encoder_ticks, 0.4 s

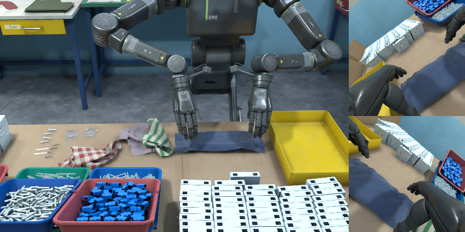R joints 75 48 -100 113 34 -56 80, 469 -150 73, -1 10 -99, 99 10 0, 96, tips 15 -12 123, 21 106 124, 4 106 125, -13 107 122, -28 104 102. L joints 49 32 -67 109 25 -76 65, 470 62 75, -1 -11 -99, -99 11 0, 96, tips 15 13 123, 22 -105 124, 4 -106 125, -13 -107 122, -27 -101 104. Torso joints 297. Base. Camera 1562 -225 808, -85 1 -53, 2 100 -1
2906,2599,908,3330,2431,1411,2962,96,15,-12,123,21,106,124,4,106,125,-13,107,122,-28,104,102,2608,2410,1284,3288,2337,1188,2784,96,15,13,123,22,-105,124,4,-106,125,-13,-107,122,-27,-101,104,297,0,0,2048

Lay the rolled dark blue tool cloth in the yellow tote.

2878,2590,906,3309,2402,1427,2972,96,15,-11,123,21,106,125,4,105,125,-13,106,122,-28,104,102,2588,2408,1277,3267,2315,1214,2785,96,15,13,123,21,-105,125,4,-106,125,-13,-107,122,-28,-104,102,297,0,0,2048
